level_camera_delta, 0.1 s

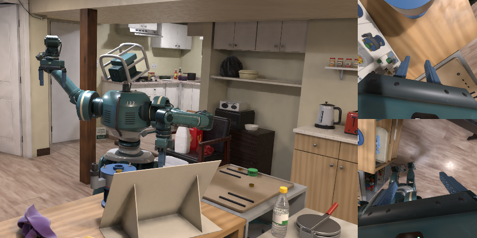R -627 185 1812, 0 100 0, -98 0 20, 110. L -50 474 1488, -1 100 0, 15 1 99, 39. Base. Camera 652, 1 18 98, 100 -5 0

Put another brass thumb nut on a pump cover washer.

R500500500500500500500 L547510525500483499503
